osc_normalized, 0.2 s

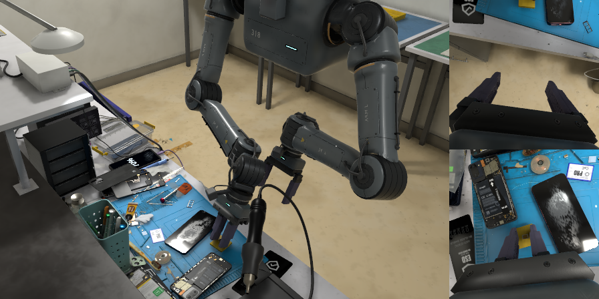R 397 141 25, 47 0 -88, 0 -100 0, 26. L 168 114 55, 46 0 -89, 0 -100 0, 94. Base. Camera 946 801 910, -53 -63 -57, -76 64 1

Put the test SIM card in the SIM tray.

[-0.002, 0.002, 0.028, 0.001, 0.000, 0.014, 0.44, 0.000, 0.000, 0.000, 0.000, 0.000, 0.000, -1.00, 0.000, 0.000, 0.000]
